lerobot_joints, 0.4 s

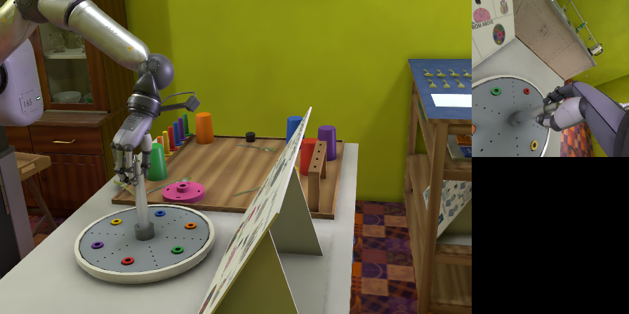R joints 132 -2 -11 75 -29 -67 114, 538 -302 952, 0 0 -100, -30 -95 0, 21, tips 13 22 105, 20 56 105, 5 55 105, -8 34 55. Torso joints 724. Base. Camera 944 -1129 1336, -23 90 -37, 97 23 -4
{"j1.pos": 131.8, "j2.pos": -2.2, "j3.pos": -11.4, "j4.pos": 75.4, "j5.pos": -28.8, "j6.pos": -67.4, "j7.pos": 114.3, "grip.pos": 27, "thumb_x.pos": 12.5, "thumb_y.pos": 21.7, "thumb_z.pos": 104.8, "index_x.pos": 19.6, "index_y.pos": 55.8, "index_z.pos": 105.5, "middle_x.pos": 5.1, "middle_y.pos": 55.4, "middle_z.pos": 105.3, "ring_x.pos": -8.1, "ring_y.pos": 33.8, "ring_z.pos": 55.3, "t1.pos": 723.9, "forward.pos": 0.0, "left.pos": 0.0, "turn_left.pos": 0.0}

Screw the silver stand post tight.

{"j1.pos": 131.8, "j2.pos": -2.1, "j3.pos": -11.4, "j4.pos": 75.4, "j5.pos": -28.8, "j6.pos": -67.4, "j7.pos": 114.4, "grip.pos": 4, "thumb_x.pos": 12.5, "thumb_y.pos": 27.5, "thumb_z.pos": 103.9, "index_x.pos": 19.7, "index_y.pos": 50.2, "index_z.pos": 104.7, "middle_x.pos": 5.3, "middle_y.pos": 51.1, "middle_z.pos": 104.6, "ring_x.pos": -8.0, "ring_y.pos": 33.8, "ring_z.pos": 55.4, "t1.pos": 723.9, "forward.pos": 0.0, "left.pos": 0.0, "turn_left.pos": 0.0}
